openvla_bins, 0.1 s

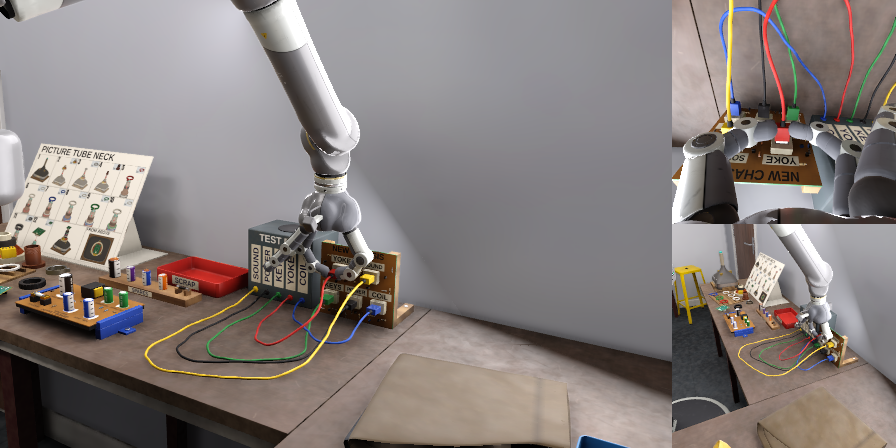R -8 100 1158, 1 94 34, -90 -14 42, 13, tips 0 -20 157, 30 123 159, 0 16 160, -30 122 159. Base. Camera 465, 3 -97 -23

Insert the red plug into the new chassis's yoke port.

129 128 130 128 128 128 0 128 128 128 128 128 128 128 128 128 128 128 128 128 128 128
